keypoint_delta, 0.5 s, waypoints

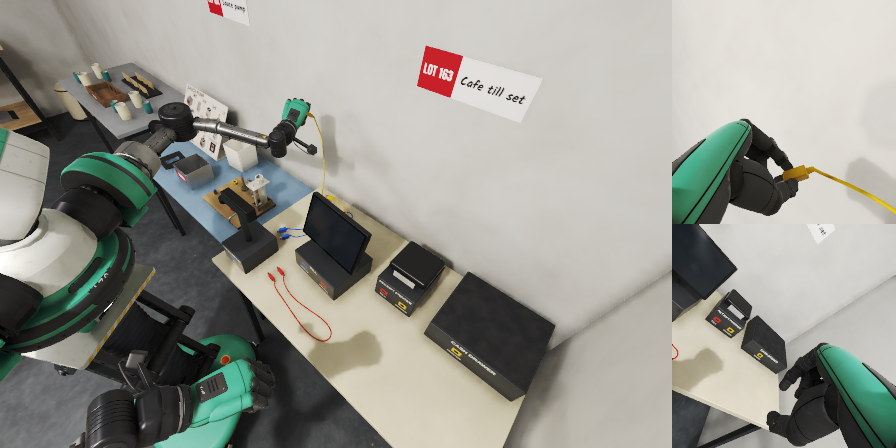R -122 598 138, 39 92 0, 75 -32 58, 15, tips 15 25 124, 15 68 125, 6 44 75, -10 40 66, -22 39 60. L -95 516 1002, 11 46 88, -33 85 -41, 1, tips 16 -35 124, 18 -57 125, 7 -45 63, -10 -43 56, -22 -42 51. Base. Camera 963, 2 74 68, 100 -2 0

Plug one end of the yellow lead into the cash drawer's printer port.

R499500501505498500498501495t500500500i500501501m500500500r500500500l500499499 L491389461510435528507440516t504477490i502523489m500501502r500500500l501501501 B500500500
